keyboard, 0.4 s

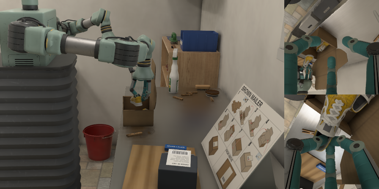R 11 463 1424, -1 100 -1, 99 1 17, 2, tips 0 -16 145, 6 0 145, -5 0 145. L -147 362 1793, 26 94 -23, 23 17 96, 46, tips 0 31 147, 27 -15 146, -27 -16 147. Base. Camera 1487, 1 30 95, 100 -2 0

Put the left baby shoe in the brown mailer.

R> a20 f22 w54 e1 z2 L> x1
